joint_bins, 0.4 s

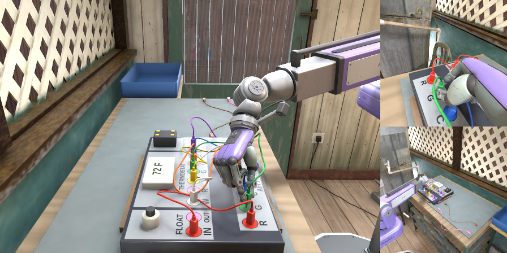R joints -22 82 100 43 -54 -26, 607 378 84, -26 40 -88, 77 64 6, 0, tips 16 41 122, 16 64 122, 7 33 74, -8 30 67, -17 31 59. Torso joints 686. Base. Camera 738 908 467, -2 -92 -40, -100 2 0

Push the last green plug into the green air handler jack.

112 135 117 67 144 149 1 128 129 128 128 127 128 128 128 127 128 128 128 128 128 127 128 128 128 128
